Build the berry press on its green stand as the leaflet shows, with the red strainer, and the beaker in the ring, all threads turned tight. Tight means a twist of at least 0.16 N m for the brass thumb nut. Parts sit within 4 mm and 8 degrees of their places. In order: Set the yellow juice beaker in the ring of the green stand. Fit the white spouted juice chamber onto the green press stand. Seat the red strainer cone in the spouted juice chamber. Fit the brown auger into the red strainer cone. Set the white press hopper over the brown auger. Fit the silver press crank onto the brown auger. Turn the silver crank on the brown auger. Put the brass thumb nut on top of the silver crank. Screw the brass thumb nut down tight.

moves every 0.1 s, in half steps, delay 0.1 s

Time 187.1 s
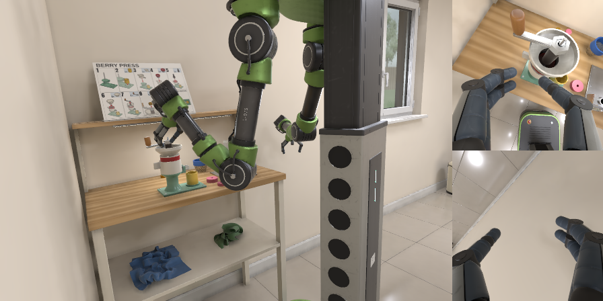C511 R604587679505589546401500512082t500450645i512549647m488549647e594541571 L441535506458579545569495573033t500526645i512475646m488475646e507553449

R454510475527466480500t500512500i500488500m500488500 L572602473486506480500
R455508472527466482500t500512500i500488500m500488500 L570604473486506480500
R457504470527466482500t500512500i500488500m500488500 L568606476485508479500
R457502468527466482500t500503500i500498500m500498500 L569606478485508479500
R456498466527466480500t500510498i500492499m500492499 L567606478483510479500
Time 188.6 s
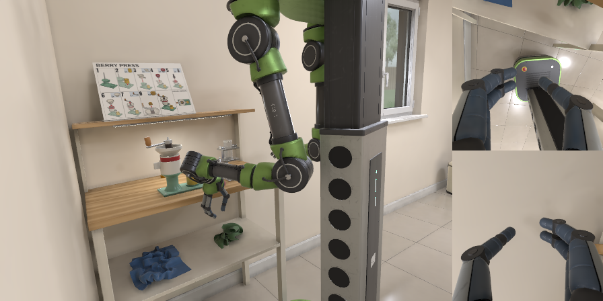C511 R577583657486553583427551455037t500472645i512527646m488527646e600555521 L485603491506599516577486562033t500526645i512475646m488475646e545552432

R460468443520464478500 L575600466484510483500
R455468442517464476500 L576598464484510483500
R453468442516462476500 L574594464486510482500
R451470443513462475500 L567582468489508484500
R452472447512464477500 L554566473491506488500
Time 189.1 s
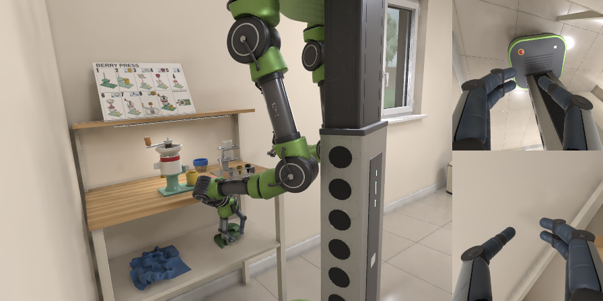C511 R566575643470546584454570445037t500472645i512527647m488527647e605554508 L503627483521598502580481557033t500526645i512475646m488475646e547551428

R466480462509474484500 L535540483494504493500
hold
R494496493502496498500 L505504497
hold
hold
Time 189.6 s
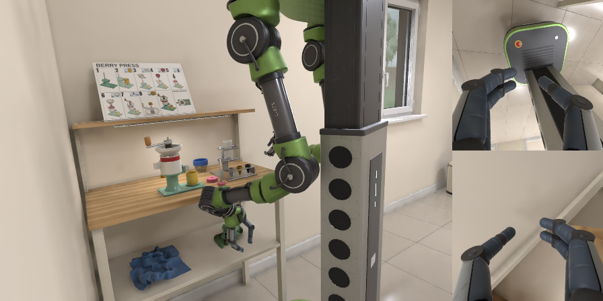C511 R560572637463545581469576443037t500472645i512527647m488527647e608552503 L509634480525597498581480556033t500526645i512475646m488475646e547550427

hold
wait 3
R502496500 L498500502
hold
hold
hold
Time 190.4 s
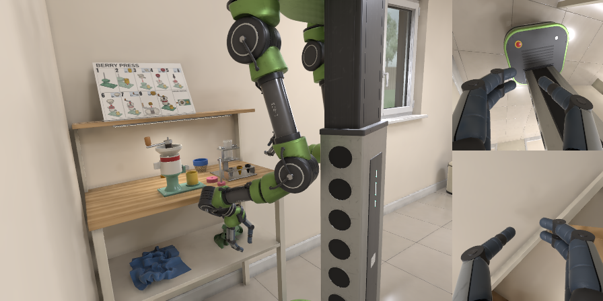C511 R560572637463545581469576443037t500472645i512527647m488527647e608552502 L509634480525597498581480556033t500526645i512475646m488475646e547551427

R481490479502488491500
R462482463504474481500
R449476449505466474500
R447476450505464473500
R452480457503470477500
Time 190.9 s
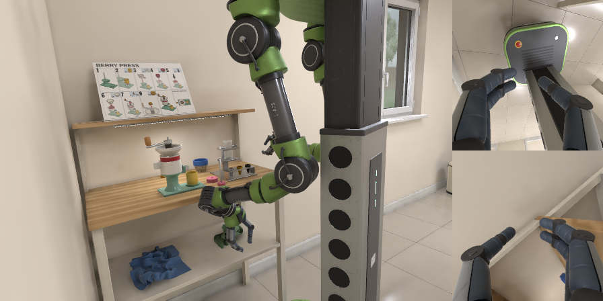C511 R555570633458547578482579442037t500472645i512527647m488527647e609551500 L509634481525597498581480556033t500526645i512475646m488475646e547551427

R463484467502476481500
R468484474501480485500
R471486477501482485500
R464482473500478482500
R454480467499474476500
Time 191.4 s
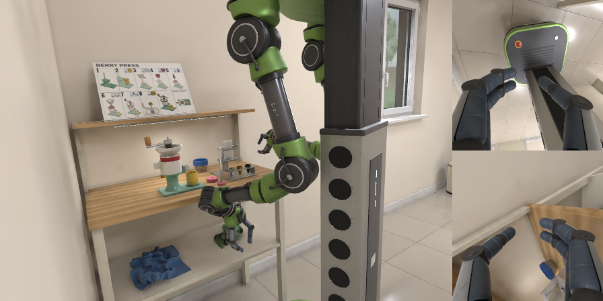C511 R546567625452553569507581442037t500472645i512527647m488527647e611551498 L509634481525597498581480556033t500526645i512475646m488475646e547551427

R447472460498470470500
R444470458497470466500
R444466458497470466500
R442464459497470464500
R444462458497470464500
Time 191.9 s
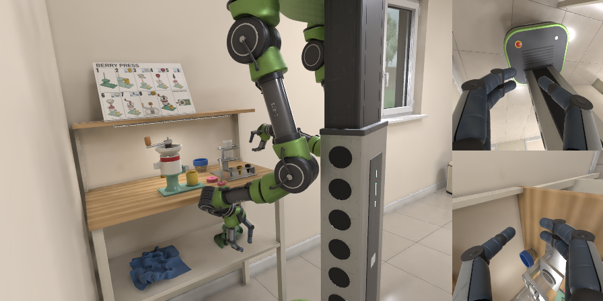C511 R535561616451565558538575446037t500472645i512527647m488527647e612551501 L509634480525597498581480556033t500526645i512475646m488475646e547551427

R446460458496472462500
R448458456496474462500
R450456455496476460500
R451454453496478460500
R453454451498478460500
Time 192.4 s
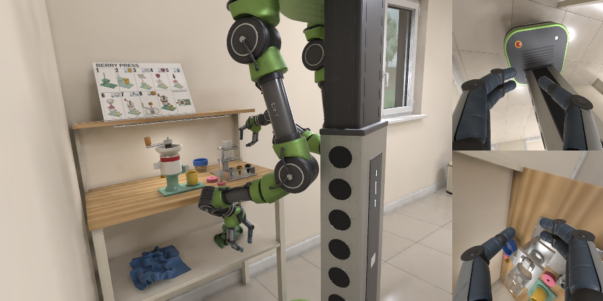C511 R523553607463580548567559455038t500472645i512527647m488527647e609554512 L509634481525597498581480556033t500526645i512475646m488475646e547551427

R453456449497480458500
R454458446497482458500
R452460445497484456500
R451462441497484456500
R448464437497484456500
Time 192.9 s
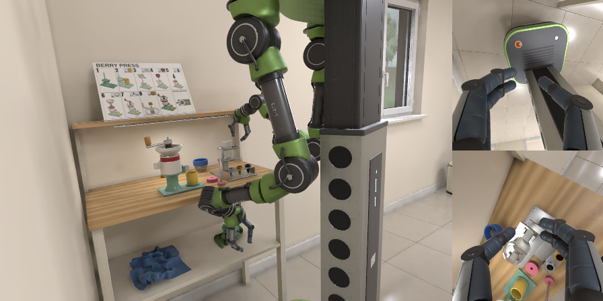C511 R513544595484589543588533465038t500472645i512527647m488527647e595555526 L509634481525597498581480556033t500526645i512475646m488475646e547551427

R447466433497486456500
R452468436497488458500
R457472439497490464500
R471478457499494474500
hold
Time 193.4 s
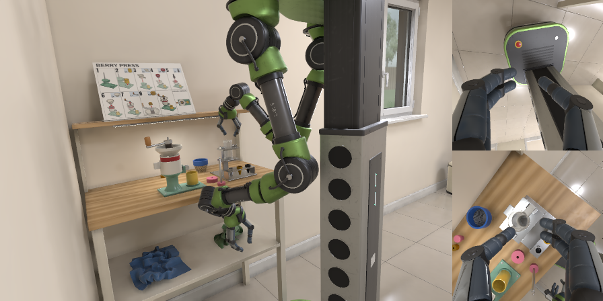C511 R503537582508591541596504474038t500472645i512527647m488527647e573550533 L509634481525597498581480556033t500526645i512475646m488475646e547551427

R496494493
hold
hold
hold
hold
B501504500
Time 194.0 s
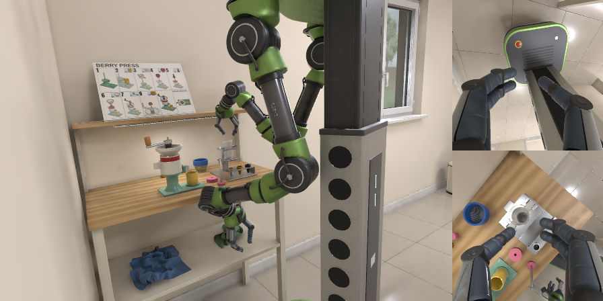C511 R502536581511591541597500474038t500472645i512527647m488527647e568549534 L509634480525597498581480556033t500526645i512475646m488475646e547550427

B502514499
B503527499
B505539498
B506548498
B507555497
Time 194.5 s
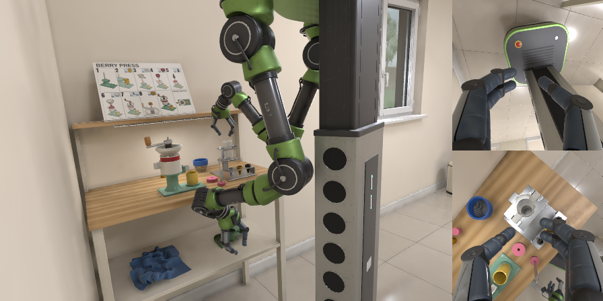C511 R495537575511591541597500474038t500472645i512527647m488527647e560549527 L501634475525597498581480555033t500526645i512475646m488475646e538551421

B508559497
B508559497
B507556498
B506551498
B506543498
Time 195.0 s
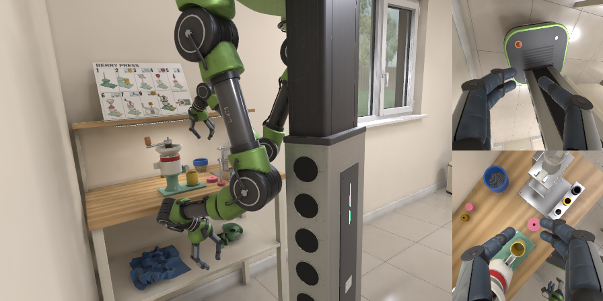C511 R472537557512591541596500473038t500472645i512527647m488527647e536549508 L478634457526597498581480555033t500526645i512475646m488475646e514551402

B505533498
B503521499
R507500505 B501509500
hold
hold
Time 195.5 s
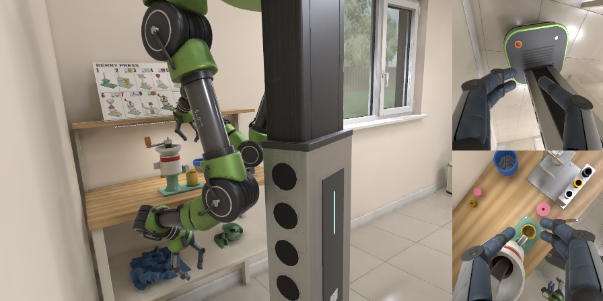C511 R458536546512590541596500473038t500472645i512527647m488527647e525549498 L463634446526597498581479554033t500526645i512475646m488475646e501550392

hold
hold
hold
hold
hold
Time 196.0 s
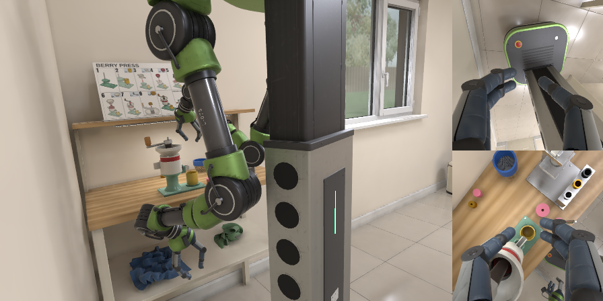C511 R459537546512591541596500473038t500472645i512527647m488527647e524549498 L464634446525597498582480554033t500526645i512475646m488475646e501551392

hold
R511516522502500508500
R518534547503500514500
R528556574504502522500
R535568589508502527500
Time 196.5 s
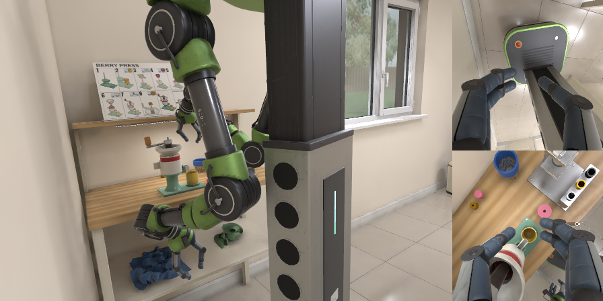C511 R460539550509591541596503473038t500472645i512527647m488527647e528550498 L464634446525597498582480554033t500526645i512475646m488475646e501551392

R536580595510504529500
R530584594512508526500
R503568583508512521500
R471550567505514515500
R428534548498510511500
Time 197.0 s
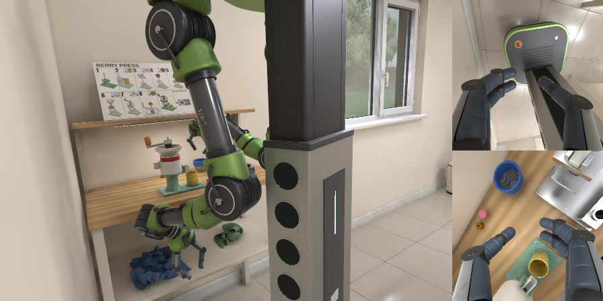C511 R465555569494589546592522469038t500472645i512527647m488527647e544554495 L464634446525597498582480554033t500526645i512475646m488475646e501551392

R398528531495506507500
R385536526493500506500
R385550528493498507500
R392564531492496510500
R394570532492494510500
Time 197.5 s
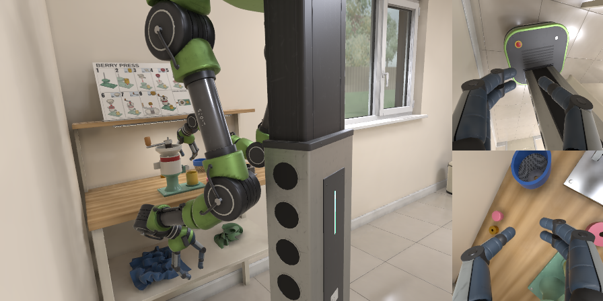C511 R445564578491590543590526464038t500472645i512527647m488527647e532550503 L464634446525597498582480554033t500526645i512475646m488475646e501551392

R397572536492494510500
R401572535489496508500
R414562530489496504500
R433546522490498500500
R460526512
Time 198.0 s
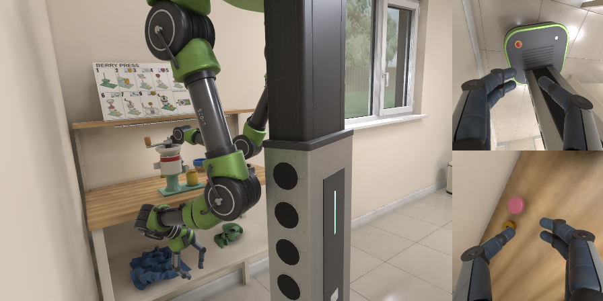C511 R422580586486592536589528465038t500472645i512527647m488527647e518543512 L464634446525597498582480554033t500526645i512475646m488475646e501550392

R483510506
hold
hold
hold
hold
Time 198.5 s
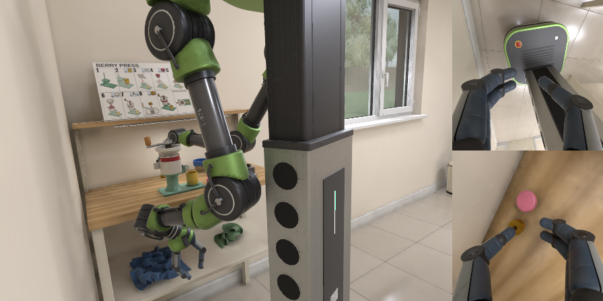C511 R417583587486593534590527465038t500472645i512527647m488527647e513540515 L464634446525597498582480554033t500526645i512475646m488475646e501550392

R488506502496500499500
R475514507493500495500
R467516509490500492500
R469514506488500490500
R476508505487500488500
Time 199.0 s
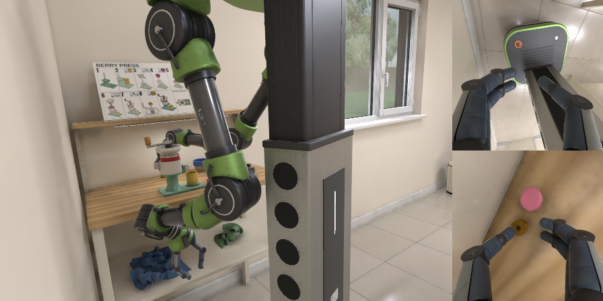C511 R414585588488594531590523464038t500472645i512527647m488527647e509536517 L464634446525597498582480554033t500526645i512475646m488475646e501550392

R482504502489500488500
R486502503489500488500
R490500502489500488500
R492500502489500486500
R495502503491500486500
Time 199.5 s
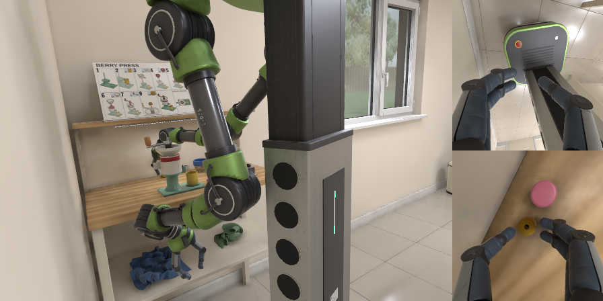C511 R409587589497597522592511462038t500472645i512527647m488527647e500527523 L464634446525597498582480554033t500526645i512475646m488475646e501550392

R497506507491500488500
R500510510494500489500
R504508509
R503504505497500496500
R504502501
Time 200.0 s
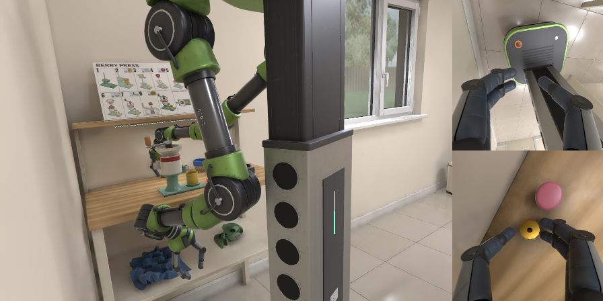C511 R408589591506598517592501462038t500472645i512527647m488527646e493517528 L464634446525597498582480554033t500526645i512475646m488475646e501550392

hold
R504500499t500503500i500497500m500498500
Rt500507498i500495499m500496499
Ri500495499m500495499
Rt500499500i500501500m500500501
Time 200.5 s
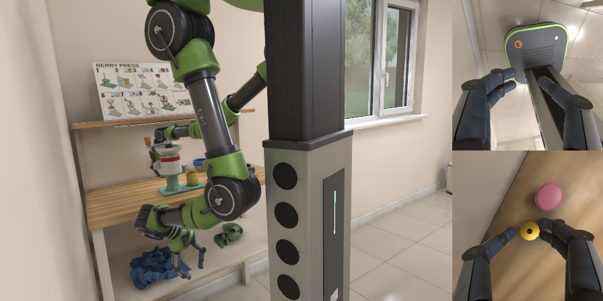C511 R409589591507599516592500462033t500475645i512525646m488525646e492516529 L464634446525597498582480554033t500526645i512475646m488475646e501550392

Rt500501501i500498500m500498501
Rt500501502i500497501m500497501
Rt500503501m500496501
Rt500504500i500496500m500496500
Rt500505500i500495500m500495500
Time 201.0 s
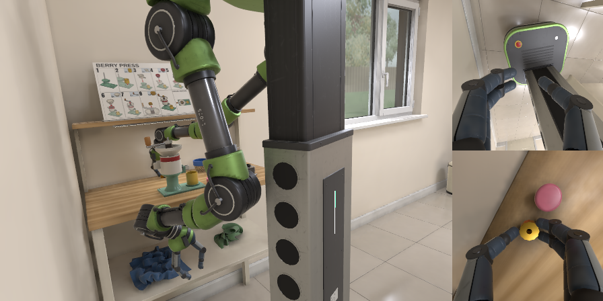C511 R409589591507599516592500462025t500479645i512520647m488521647e492517529 L464634446525597498582480554033t500526645i512475646m488475646e501550392

Rt500505500i500495500m500495500
Rt500499500i500500499m500498500
Rt500503499i500497499m500497499
Rt500506497i500494498m500495498
Rt500507497
Rt500507498
Rm500495499
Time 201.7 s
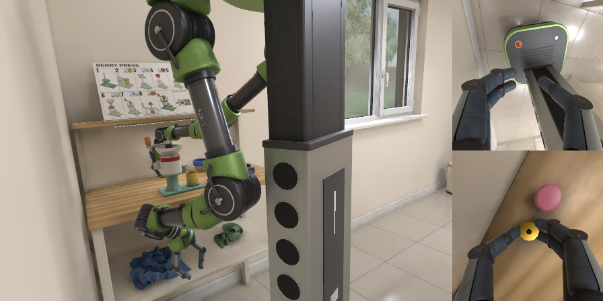C511 R409589591507599516592500462021t500481645i512519647m488520646e492516529 L464634446525597498582480554033t500526645i512475646m488475646e501550392

hold
Rt500506498
hold
hold
R509494494506498507500
R520488486513494514500
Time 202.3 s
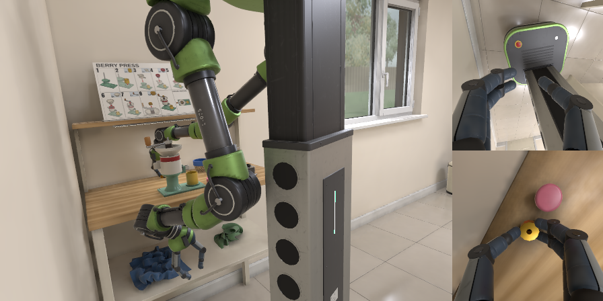C511 R409589591506599516592500462021t500481645i512519647m488520646e492516529 L464634446525597498582480554033t500526645i512475646m488475646e501550392

R534482475521490520500
R546474464524486526500t500505498
R562458453524484526500t500506498i500494498
R576440443521484522500
R583424438515486515500
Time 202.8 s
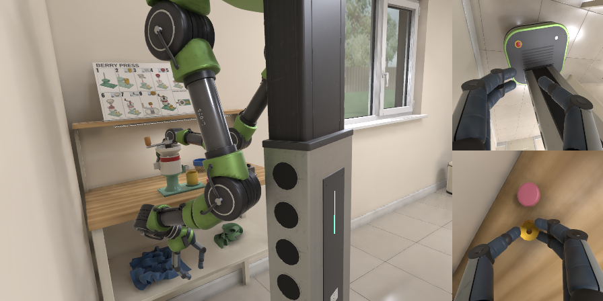C511 R417584585489595530594520471021t500481645i512519647m488520646e509537517 L464634446525597498582480554033t500526645i512475646m488475646e501550392

R583414436509490506500
R578412433502490500500
R575414427498490492500
R571422418495484485500
R572430412491480477500
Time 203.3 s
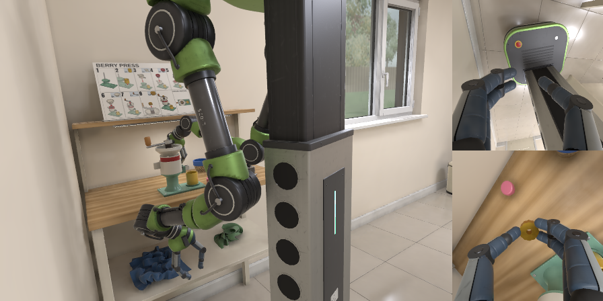C511 R434566570483593533595524481021t500481645i512519647m488520646e527549505 L464634446525597498582480554033t500526645i512475646m488475646e501550392

R584438421491478477500
R596438439491478477500
R589426449492474479500
R568408451490470482500
R527394452490466484500
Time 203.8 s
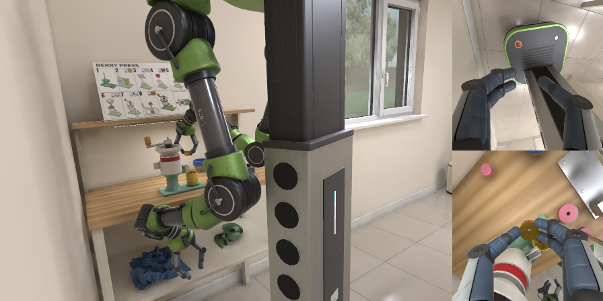C511 R452552555493596526600509497021t500481645i512519647m488520646e532551502 L464634446525597498582480554033t500526645i512475646m488475646e501551392

R488386451491466488500
R455388448492468491500
R435396442493470493500
R426416430493472495500
R424438420495474495500
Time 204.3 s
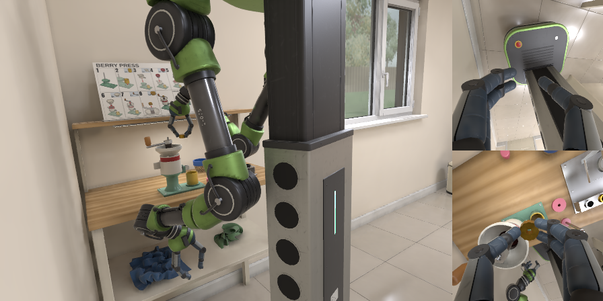C511 R446529544494598519598502520021t500481645i512519647m488520646e516543510 L464634446525597498582480554033t500526645i512475646m488475646e501551392

R435472424495478497500
R453498438497484496500
R474508463
R490504482
hold
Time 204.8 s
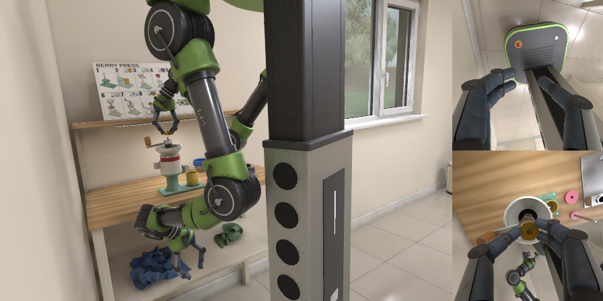C511 R435525531495599516595499533021t500481645i512519647m488520646e505537508 L464634446525597498582480554033t500526645i512475646m488475646e501550392

hold
hold
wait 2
R504500499
hold
hold
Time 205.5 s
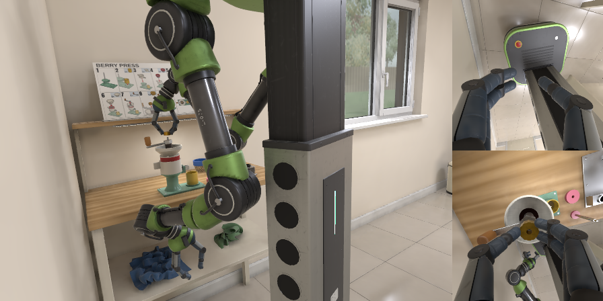C511 R435525530495599516594500533021t500481645i512519647m488520646e505537507 L464634446525597498582480554033t500526645i512475646m488475646e501550392

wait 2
L502496500
Re504496499 L502492500e498492500
Re510492498 L502486500e498486500
Re513488495 L502478500e498478502
Re517486494 L502474500e498474502
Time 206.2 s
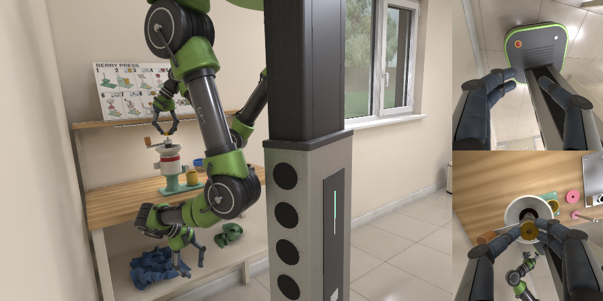C511 R435525531495599516594500533021t500481645i512519647m488520646e505537507 L464633446525597498582480554033t500526645i512475646m488475646e501549392

Re521482492 L502468500e498468500
R502500500e525478491 L502462500e498462500
Re527474490 L500458500e498458500
Re529472490 L500454500e498454502
Re531470490 L502450498e498452500
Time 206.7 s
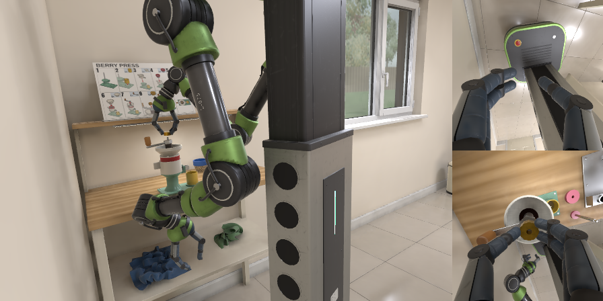C511 R435525531495599516594499533021t500481645i512519647m488520646e510533505 L464625446525597498582480554033t500526645i512475646m488475646e501542392

Re530468488 L502448498e500450500
Re530466488 L502446500e500448500
R504500497e530464488 L502444500e500448500
Re528462488 L502444500e500448500
Re529462490 L502446500e500448500
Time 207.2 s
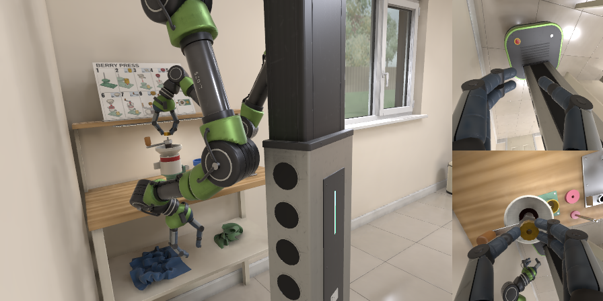C511 R435526531495599516594499533021t500481645i512519647m488520646e516525503 L464614446525597498582480554033t500526645i512475646m488475646e501531392

Re527462490 L502448500e498448500
Re527460490 L502450500e498448500
Re525460491 L502452500e498450502
Re521464492 L502456500e498454502
Re517468494 L502462500e498460502
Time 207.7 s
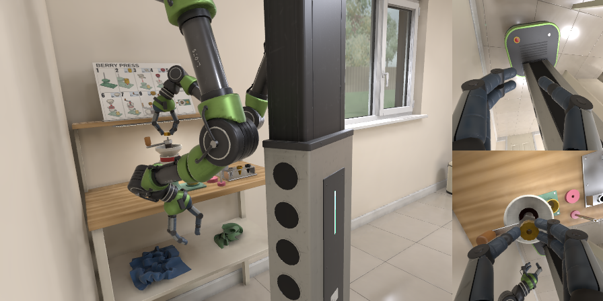C511 R435526530495599516594499533021t500481645i512519647m488520646e522517500 L464602446525597498582480554033t500526645i512475646m488475646e501520392

Re513472495 L502468500e498468500
R502496500e511478496 L502472500e498474500
Re508482498 L502478498e500480500
L502484498e500486500
hold
